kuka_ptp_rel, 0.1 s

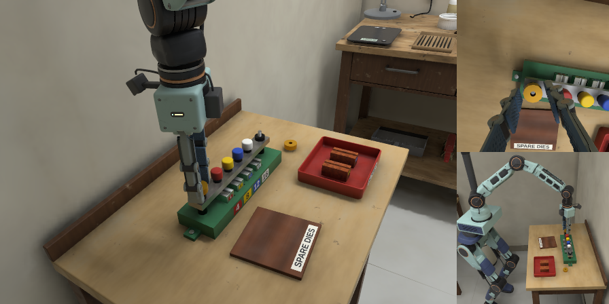R joints -28 50 -27 78 24 58 133, 611 122 97, 0 0 -100, 69 -73 0, 40. Torso joints 353. Base. Camera 200 350 465, 67 -48 -56, -62 -78 -7

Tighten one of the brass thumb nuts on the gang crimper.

PTP_REL {A1 1.58, A2 -0.41, A3 2.70, A4 -0.10, A5 -2.50, A6 -0.43, A7 -10.96}
